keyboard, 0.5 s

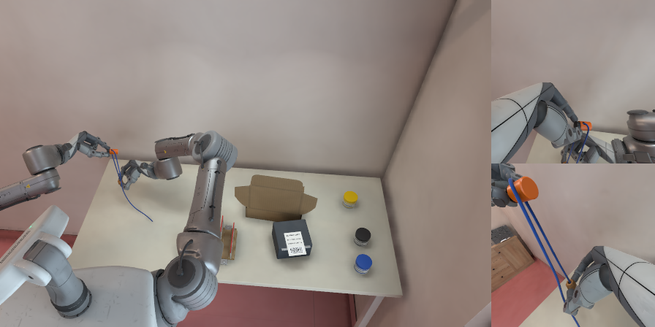R -452 1184 978, -72 59 -36, -42 4 91, 5, tips 17 35 122, 19 65 124, 7 47 72, -11 45 64. L -466 1005 976, 72 66 22, 20 10 -97, 5, tips 16 -34 134, 17 -63 136, 7 -48 72, -11 -45 64. Base. Camera 2061, 1 74 68, 100 -2 0

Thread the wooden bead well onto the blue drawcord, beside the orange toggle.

R> r58 s1 i1 j1 x5 L> x5
